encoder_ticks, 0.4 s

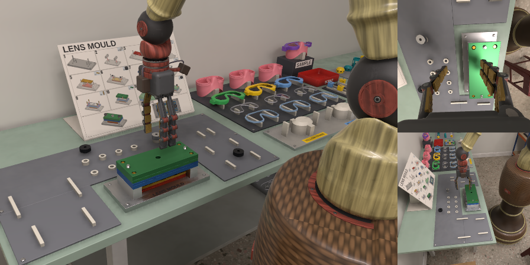R joints 21 18 31 97 0 34 -80, 525 -186 107, -1 0 -100, -86 52 1, 86. Torso joints 239. Base. Camera 108 604 573, 32 -83 -46, -93 -38 4
2283,2258,2403,3155,2047,2431,1143,86,239,0,0,2048

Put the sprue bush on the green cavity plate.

2345,2359,2372,3037,2047,2471,1080,40,239,0,0,2048
